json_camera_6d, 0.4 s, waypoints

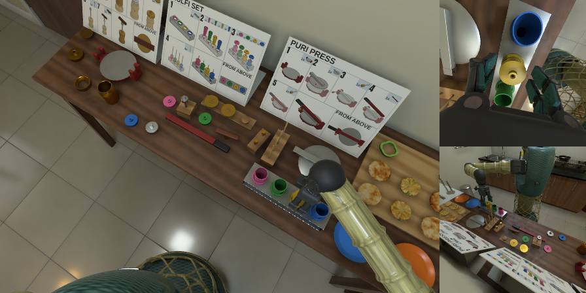R 267 162 938, 1 38 93, -54 78 -31, 70. Base. Camera 1043, -1 -38 -93
{"arm": {"position": [0.267, 0.162, 0.938], "rotation": [0.841, 0.500, -0.208, -0.541, 0.780, -0.314], "gripper": 0.070}, "base": [0.000, 0.000, 0.000]}

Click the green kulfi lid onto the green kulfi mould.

{"arm": {"position": [0.227, 0.129, 0.909], "rotation": [0.835, 0.509, -0.212, -0.551, 0.773, -0.314], "gripper": 0.056}, "base": [0.000, 0.000, 0.000]}
